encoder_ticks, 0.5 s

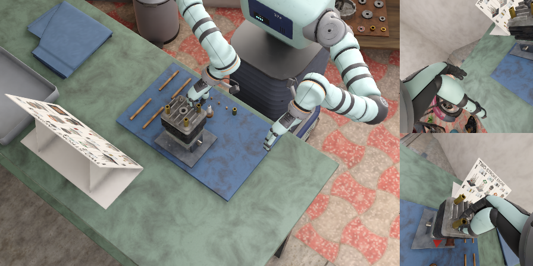R joints 132 26 -96 73 -124 107 -113, 577 33 243, -1 1 -100, 87 -50 -2, 2, tips 8 29 105, 18 48 106, 5 38 58. L joints 71 73 -15 103 118 -121 70, 539 307 286, 0 0 -100, -98 18 0, 81, tips 13 7 104, 17 -86 105, 3 -86 105. Torso joints 179. Base. Camera 1276 623 1719, -37 -31 -87, -62 79 -2
3555,2347,959,2874,635,3268,758,2,8,29,105,18,48,106,5,38,58,2857,2875,1879,3225,3386,671,2842,81,13,7,104,17,-86,105,3,-86,105,179,0,0,2048

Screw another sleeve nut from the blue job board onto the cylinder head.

3555,2347,959,2875,635,3268,758,0,14,28,104,14,48,105,5,38,58,2857,2876,1879,3225,3386,672,2842,80,13,8,104,17,-86,105,3,-86,105,179,0,0,2048
